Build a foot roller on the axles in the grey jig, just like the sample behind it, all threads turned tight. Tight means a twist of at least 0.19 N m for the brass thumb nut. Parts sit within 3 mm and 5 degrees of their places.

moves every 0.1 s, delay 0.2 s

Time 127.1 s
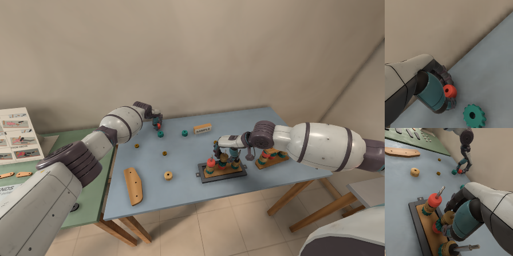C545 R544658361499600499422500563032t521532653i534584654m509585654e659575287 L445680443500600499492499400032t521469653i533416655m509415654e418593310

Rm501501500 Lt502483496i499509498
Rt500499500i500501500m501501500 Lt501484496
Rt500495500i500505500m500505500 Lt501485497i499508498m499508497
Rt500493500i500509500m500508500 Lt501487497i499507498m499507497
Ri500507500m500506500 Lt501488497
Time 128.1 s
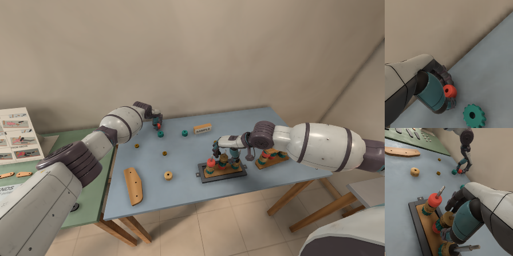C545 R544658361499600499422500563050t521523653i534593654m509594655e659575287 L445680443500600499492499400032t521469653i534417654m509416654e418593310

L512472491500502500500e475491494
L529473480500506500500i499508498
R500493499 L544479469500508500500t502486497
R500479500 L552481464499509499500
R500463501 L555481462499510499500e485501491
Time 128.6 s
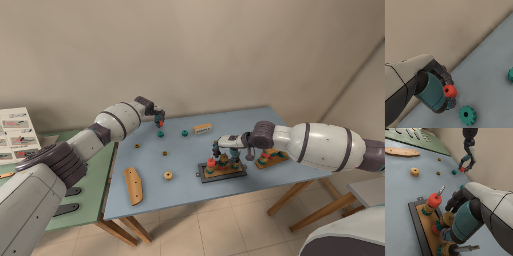C545 R544658361499600499422500563050t521523653i534593654m509594655e659575287 L454669437500600500487500401032t521468653i534417655m509415655e409591308

R500451500 L556481462499511499500e490499494
R503452508500501499500 L556482462499511500500e494500497
R506462522500503499500 L557482461499511500500e499501499
R510475538499506500500 L556482461499511499500t501487497i499507498m500507498e502500501
R514482552500508500500 L556480463499511499500e505498503
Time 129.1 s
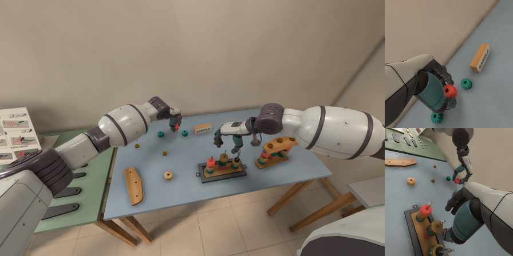C545 R545637364500600500423500564050t521523653i534593654m509594655e662567288 L482659417500600501469501405032t521468653i534417655m509415655e401592304

R516488558500509500500 L557482463498511499500m500506498e509499506
R516489560500510500500 L557483462498511500500e513500508
R515488559500510500500 L556480463499510500500e515498509
R515488557501509500500 L556480463499510500500t502485497m499507498e518497510
R513490548501508499500 L556481462499511499500e521497511
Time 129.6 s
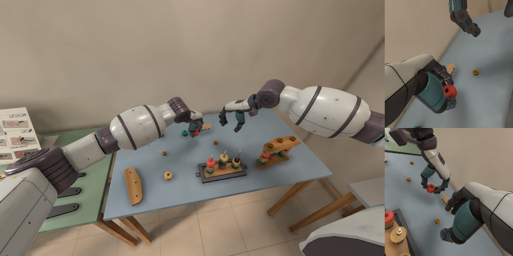C545 R552628391500600499434501575050t521523653i534593654m509594655e656571295 L511649396500600500451500413032t521469653i534417654m509415655e404592305

R510493537501506499500 L556482462499511499500t501488497i499506498m500506498e523497511
R506496523501504499500 L556481462500510500500t501486497i499507499m500507498e526497512
R503499510 L556481462500510500500t501490498i499505499m500505498e529497513
L553481463499510500500t501489498i499506499e530496513
L550482466499510500500e530495512
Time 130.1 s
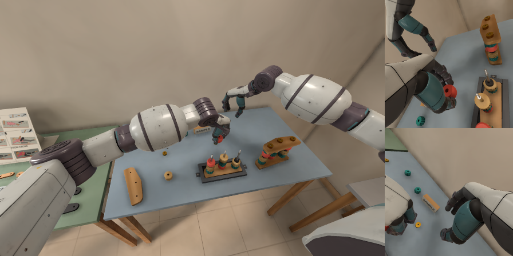C545 R558624411500600498442501582050t521523653i534593654m509594655e648576305 L541639376500600500435500424032t521469653i534417655m509415655e416591311

R500500499501500500500 L540490473500508500500e526498508
L526503482500505500500t501489498i499505499e517503503
L512509491
L504506497499501499500
hold
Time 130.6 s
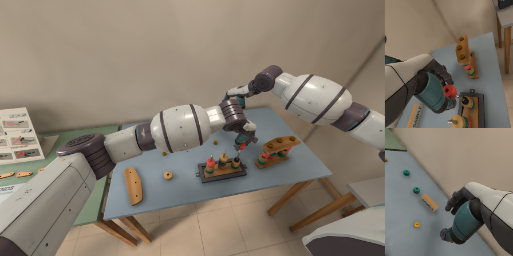C545 R558624411500600499442501582050t521523653i534593654m509594655e647576305 L561634362499600500425500433033t521469653i534417655m509415654e429589316

R500500500
hold
hold
L500502500
L500505500
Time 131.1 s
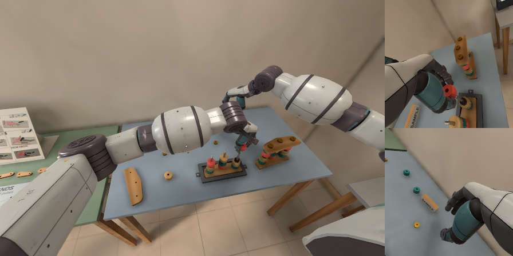C545 R558624411500600499442501582050t521523653i534593654m509594655e648576305 L562635361500600499425500434033t521469653i534417655m509415654e430590315

L500506500
L500506500
L500507500
L500508500
hold
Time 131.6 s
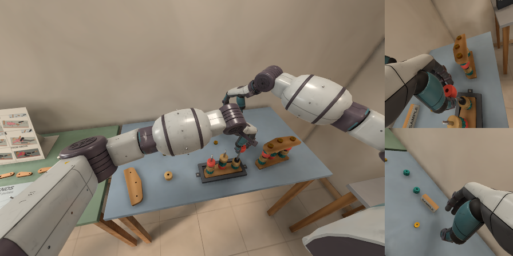C545 R558624411500600499442501582050t521523653i534593654m509594655e648576305 L562638361500600499425500434033t521469653i534417655m509415654e431592315

hold
hold
L500513500
L500527500
L500534500m500505499
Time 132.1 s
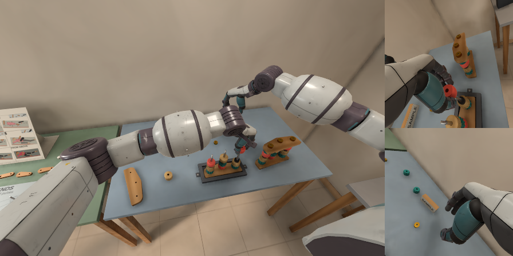C545 R558624411500600499442501582050t521523653i534593654m509594655e648576305 L562639361500600500425500434033t521469653i534417655m509415654e431593314

L500531500t501490498e501512493
L500528500
L500521500t501493499i500504499m500504499
L500512499t500497500i500501500m500501500
Lt500501500i500499500m500499500
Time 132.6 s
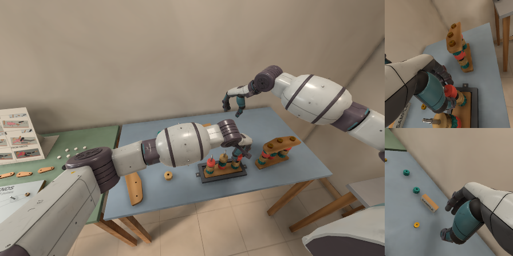C545 R558624412500600499442501582050t521523653i534593654m509594655e648576305 L562656361500600499425500434033t521469653i534416655m509415655e431600311

hold
Li500499500m500499500
Lt500501500i500499500m500499500
Lt500503500i500497500m500497500
Lt500507500i500493500m500493500
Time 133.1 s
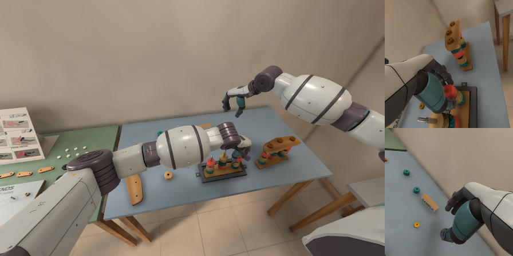C545 R558624411500600499442501582050t521523653i534593654m509594655e648576305 L562658361500600499425500434036t521471653i534415655m509413655e432601310

Li500492500
Li500495500
hold
hold
hold
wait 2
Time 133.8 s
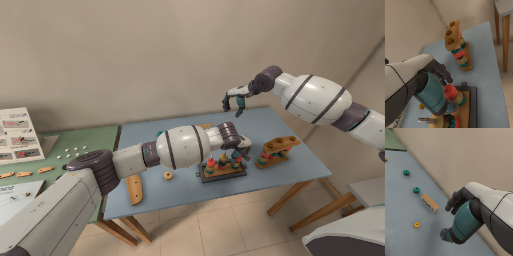C545 R558624411500600499442501582050t521523653i534593654m509594655e648576305 L562658361500600499425500434050t521477653i534407655m509406655e432601310

hold
L500497501
L500484500
L500468500
L499453501e496477512
L495448503500499500500e493472513
L480460511500498500500
L464479520499496500500
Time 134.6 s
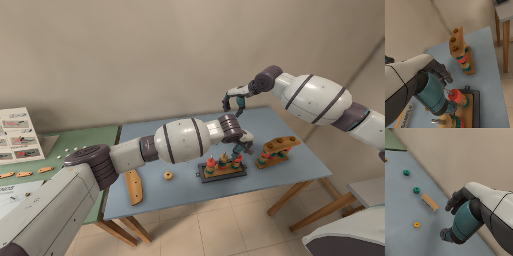C545 R558624411500600499442501582050t521523653i534593654m509594655e648576305 L562645361501600500425500434050t521477653i534407655m509406655e431596313

L449493528499494500500
L442498533500494500500
L439500534500494500500e462492489
R498501499 L440500534500493500500e464491489
R489506491500496500500 L440500534500493500500e467492489
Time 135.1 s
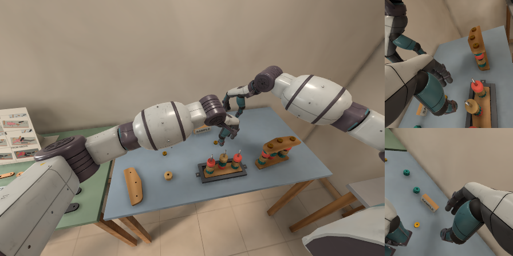C545 R558624411500600499442500582050t521523653i534593654m509594655e648576305 L542634373501600500430500428050t521477653i534407655m509406655e416589312

R477512482500491500500 L440501534500493501500e470493488
R464518474500487500500 L439500534500493500500e473493488
R455521468500484500500 L439500535500494500500e475492489
R450525463500483500500 L440507533500494500500e479496489
R450526463499483500500 L441512533500493500500e483499490
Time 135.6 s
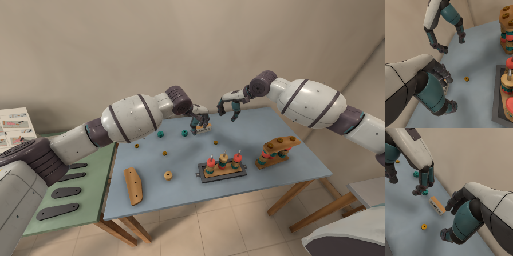C545 R549628405500600500434500575050t521523653i534593654m509594655e646579305 L510634392501600500440500420050t521477653i534407655m509406655e399584306

R451524464499482501500 L443519532501493501500e487502490
R451525463499482501500 L446528531501494501500e491506491
R451525464500482500500 L449536529500495500500e496510493
R450525464500482500500 L451540528500495500500e500511495
R450525464499483500500 L454542526501495501500e504512496
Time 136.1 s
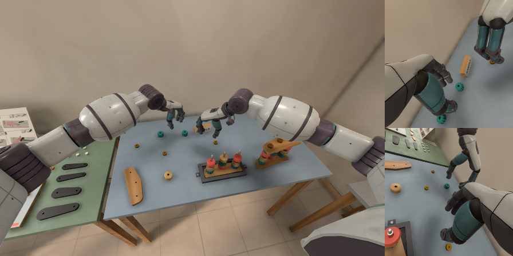C545 R522642385500600499413500549050t521523653i534593654m509594655e638590309 L479642409500600499449500414050t521477653i534407655m509406655e390584301

R450525463499483501500 L458541523501495501500e507512498
R451524463500482501500 L466533519501496500500
R451525463500482500500 L476524514501497500500
R452524464500483500500e464520512 L489513507
R455523466500484500500e465518510
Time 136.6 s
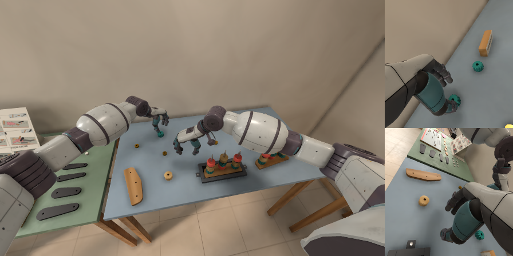C545 R495655366500600500402500518050t521523653i534593654m509594655e623602315 L456663422501600499457499410050t521477653i534407655m509406655e393590299

R464517473500487501500e470514507 L501500500
R474512481499491501500
R487507490
R496503497500499500500
hold
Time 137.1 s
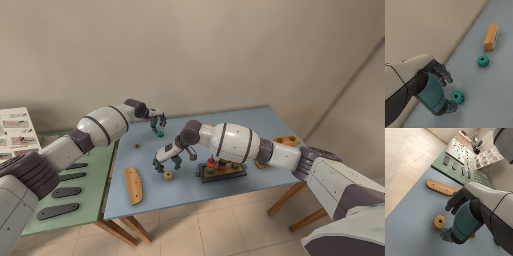C545 R474666350500600500400500492050t521523653i534593654m509594655e606611320 L453666425501600500458500409050t521477653i534407655m509406655e394591300

hold
R501515500
R500530500
R500534499
R500527500t500502500i500499500m500498499
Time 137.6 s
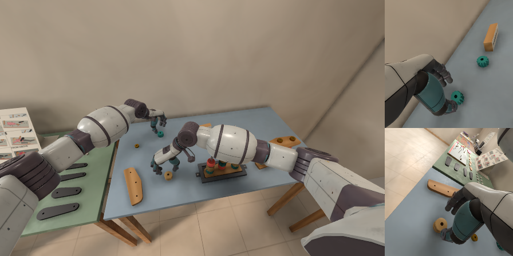C545 R473668350500600500400500491050t521523653i534593654m509594655e605612320 L453666425500600500458500409050t521477653i534407655m509406655e394591300

R500515501t500506500i500496500m500494499
R500505500t500509500i500492500m500491500
Rt500504500i500491500m500494500
Rt500503500i500496500m500496500
Rt500498500m499500500
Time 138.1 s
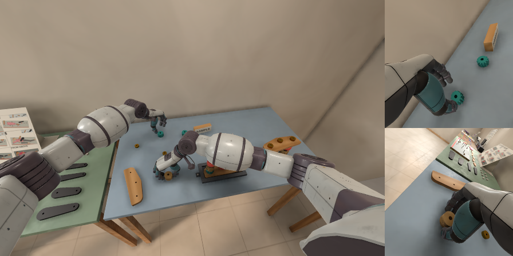C545 R473680349500600499400500492041t521528653i534589654m509588654e603616317 L453666424500600500458500409050t521477653i534407655m509406655e394591299

Rt501510498i499497499m499495499
Rt502521495i499491498m499490497
Rt503529491i498487496m500486495
Rt502526492i498486496
Rt502527492i498485496m500486495
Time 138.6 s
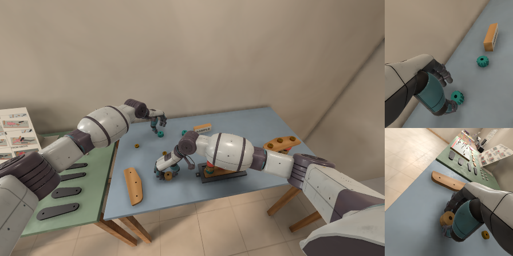C545 R473680349500600500400500492031t521533652i534584654m509584654e604616317 L453666424501600500458500409050t521477653i534407655m509406655e394591299

hold
Rt503526492m499486495
Rt503524493i498487497m499488496
R500498500t502522494i499489497
R501485500t502520495m500490497
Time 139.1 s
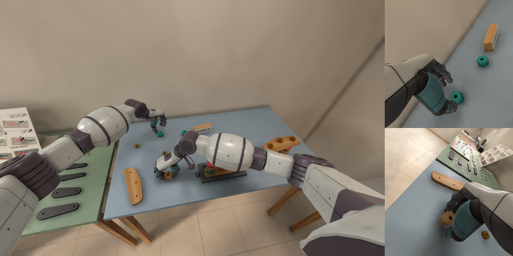C545 R473680349500600500400500492030t521533652i534583654m509583654e604616317 L453666424501600500458500409050t521477653i534407655m509406655e394591299

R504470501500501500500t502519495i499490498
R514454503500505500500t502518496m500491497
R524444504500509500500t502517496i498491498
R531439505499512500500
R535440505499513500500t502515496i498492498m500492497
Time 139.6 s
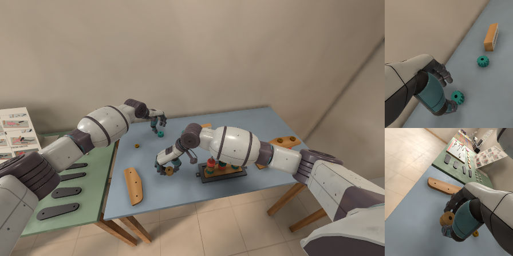C545 R477665350500600500400500497031t521532653i534583654m509583654e608612318 L453666424501600500458500409050t521477653i534407655m509406655e394591299

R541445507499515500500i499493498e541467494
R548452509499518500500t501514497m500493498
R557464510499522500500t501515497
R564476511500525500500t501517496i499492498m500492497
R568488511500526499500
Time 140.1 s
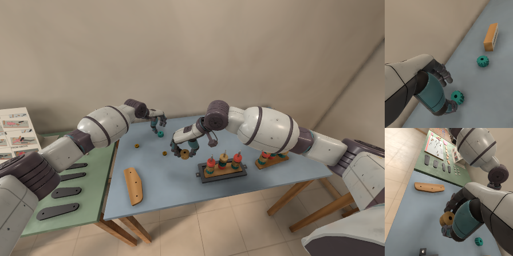C545 R499636354499600499403500525031t521532653i534584654m509583654e629596314 L453666424501600500458500409050t521477653i534407655m509406655e394591299

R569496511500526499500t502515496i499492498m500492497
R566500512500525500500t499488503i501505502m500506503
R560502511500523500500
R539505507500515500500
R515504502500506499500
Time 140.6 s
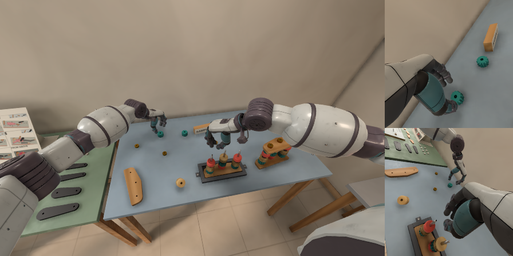C545 R534631360499600500426500567015t522543651i533578653m509578653e655576294 L453666424501600500458500409050t521477653i534407655m509406655e394591300

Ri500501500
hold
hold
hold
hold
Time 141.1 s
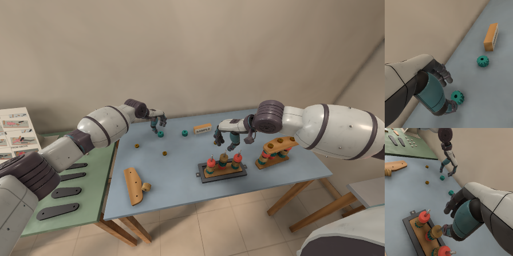C545 R541632360500600499432500573029t521533653i534582654m509582655e661569288 L453666424501600500458500409050t521477653i534407655m509406655e394591299

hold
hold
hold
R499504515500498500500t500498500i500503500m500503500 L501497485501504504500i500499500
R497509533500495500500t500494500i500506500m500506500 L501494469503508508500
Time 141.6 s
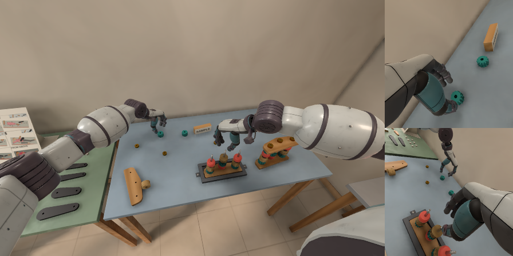C545 R541632361500600500432500573029t521533653i534582654m509582655e661569288 L453666424501600500458500409050t521477653i534407655m509406655e394591299

R495513549500492500500t500491500i500509500m500509500 L501495453504512511500
R493516560500491500500t500491500i500508500m500508500 L501498441505515513500e460495469
R493518565500490500500 L501501434507517515500
R493518566501489500500 L501503432507517515500
R493517566501490500500 L502505431508517514500
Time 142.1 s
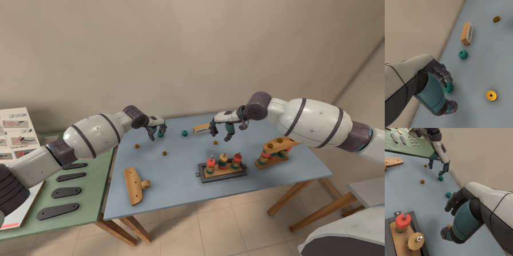C545 R539639383500600499424501565047t521524653i534592654m509592655e652579297 L452664403483598510442498419051t521478653i534406655m509406655e380590289

R493517566501490500500 L501504431509517513500e468499459
R493517565501490499500 L500505430510517513500e470500457
R493517562501491499500 L499504431511517512500e472502454
R495514550501493499500 L499506430512517511500e475504449
R497509535502495500500 L499505431513516510500e477503446
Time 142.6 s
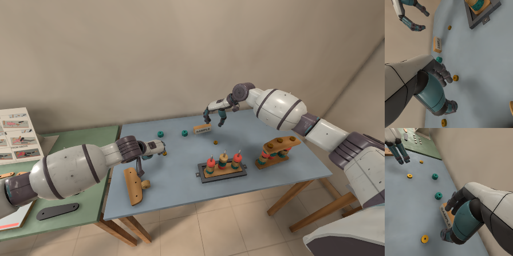C545 R536648418500600498412501548050t521523653i534593654m509593655e629592316 L452665368466587536420494440051t521478653i534406655m509406655e362590268

R499503518502497500500 L499504432514515509500e479502443
L499506435513514508500
L499504449511512506500
L499503464508509504500
L499503482
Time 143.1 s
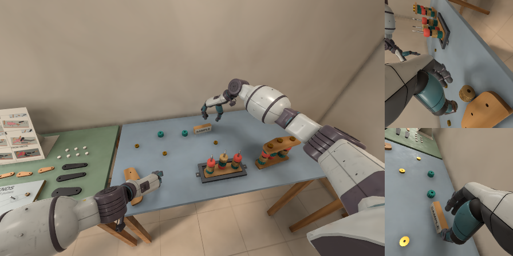C545 R534652431499600499409500542050t521523653i534593654m509593655e615594327 L451666335467569565408492462051t521478653i534406655m509406655e350592239

hold
L500500501
hold
L500501501
L497509506500501500500
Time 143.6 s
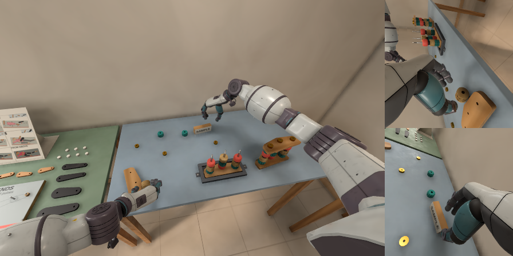C545 R534652431500600499409500542050t521523653i534593654m509593655e615594326 L451667328470565570406492467051t521478653i534406655m509406655e348592229

L494517513
R500501501 L493522516500501500500
L494521515
L496518511500501500500
L497513507t500498500i500503500m500503500
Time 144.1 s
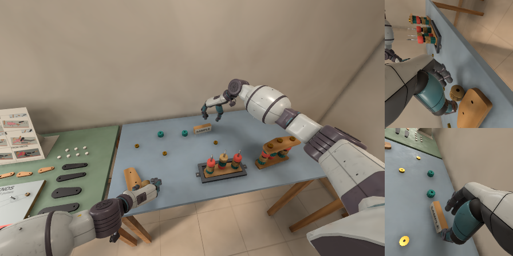C545 R534652431500600499409500542050t521523653i534593654m509593655e615594326 L448674333470564570406492468051t521478653i534406655m509406655e349594231

L498507504t500494500i500506500m500506500
Lt500491500i500506500
Lt500495500i500506500m500506500
Lt500496500i500507500m500506500
Lt500496500
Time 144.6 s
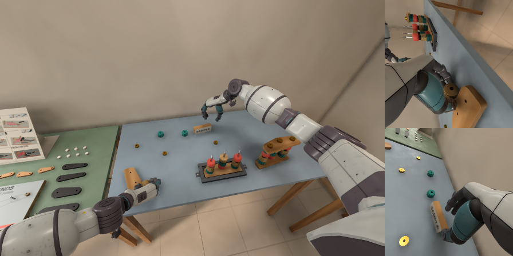C545 R534652431500600499409500542050t521523653i534593654m509593655e615594326 L447678336471564571405492469039t521471653i534412655m509412655e350597232

Lt501490498i499505499m500504498
Lt502479494i499509497m499508496
Lt503477493i499511496m499509496
Lt502486497i499508498m500505498
Lt502488497
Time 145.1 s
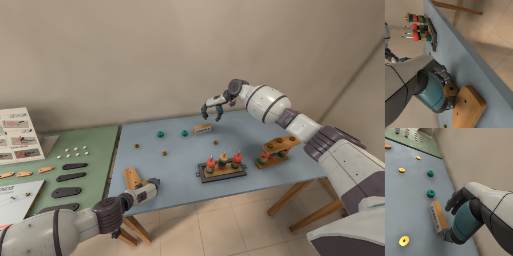C545 R534652431500600499409500542050t521523653i534593654m509593655e615594326 L447679336471564571405492469032t521468653i534414655m509417654e350597232

Lt502487497
hold
hold
L500498500
L501489500e496492504
L503476501499500499500
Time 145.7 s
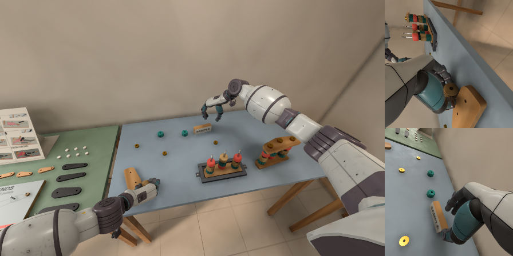C545 R534652431500600499409500542050t521523653i534593654m509593655e615594326 L447678336471564571405492469032t521468653i534414655m509417654e350597232

L513464505494500498500t502485497i499509498
L524457509489500497500
L535455513484500495500t502483496i499510498m499506498
L543456515480501494500t502480495i499512497m499508498e511468565
L548456516477501494500t502481495e518464572
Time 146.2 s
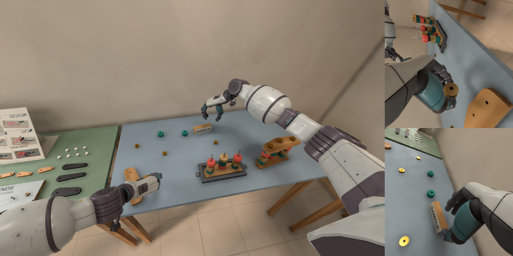C545 R534651431500600500409500542050t521523653i534593654m509593655e615594326 L453665338473570566405492469032t521468653i534414655m509417654e349588241

L551455517476500493500t502480495i498513497m500509498e525464572
L554458518475500492500m500509497e531467570
L556462520474500491500t503481495i498512497m500508497
L558468522473499491500t503482495
L561473523472499490500t502483496i499511498m500507498
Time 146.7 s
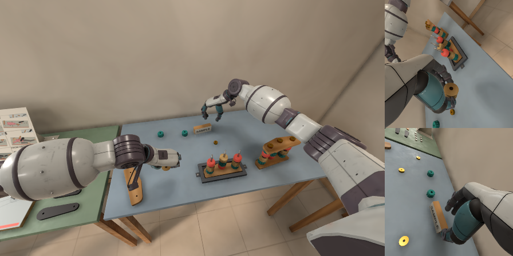C545 R534652431500600499409500542050t521523653i534593654m509593655e615594326 L478643344483593533404491474031t521468653i534415655m509417654e359572276

L563481523471499489500t502485497i499510498m500506498
L564488523471499489500t502487497i499509498m500505498
L564495523471498489500t502489498i499508498m500504499e565521539
L564499523472498489500t502490498i499507498e569525533
L561502521473497490500t502489498i499508498e571529525
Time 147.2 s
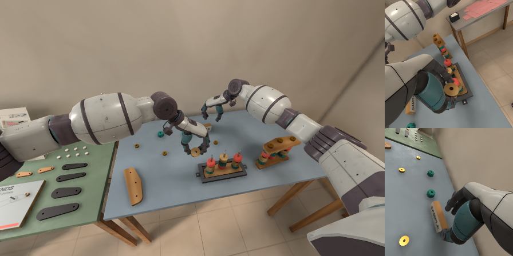C545 R534652431500600499409500542050t521523653i534593654m509593655e615594326 L511631353499598482403495477032t521468653i534415655m509417654e387570304

L556506519475497491500t502487497e569529518
L540513513483498493500t502486497i498509498m500505498e552523510
L522520507491499496500
L507516503497499499500
Lt502485497
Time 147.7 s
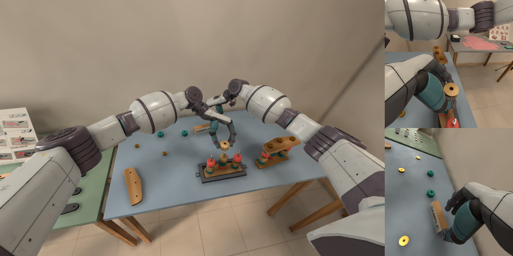C545 R534652431500600499409500542050t521523653i534593654m509593655e615594326 L541632361515578440403500475032t521468653i534415655m509417654e422584316

Lt502486497
Lt501489498i499507499m500503499
hold
hold
L499502502t502490498
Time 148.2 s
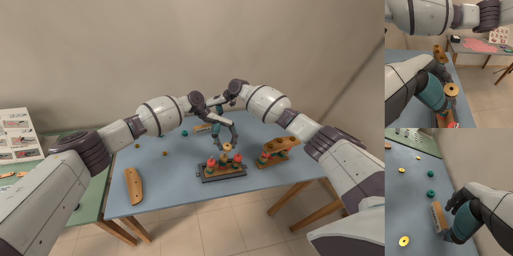C545 R534652431500600499409500542050t521523653i534593654m509593655e615594326 L544636362516576438403500474032t521468653i534415655m509417654e427587316

L499503504
L499503503
L500503502t501491498m500502499
L500505501
L500506500
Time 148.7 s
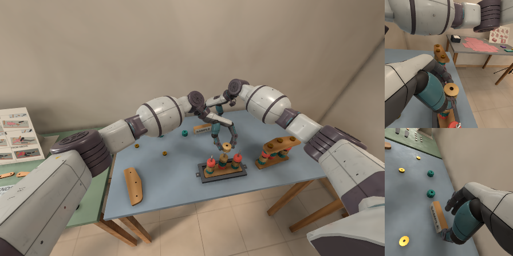C545 R534652431500600499409500542050t521523653i534593654m509593655e615594326 L544637363517576438403500474032t521469653i534414655m509417654e427587316

L500507499
L500507500t501489498m500503500
L500505500
Lt502489498
Lt502490498
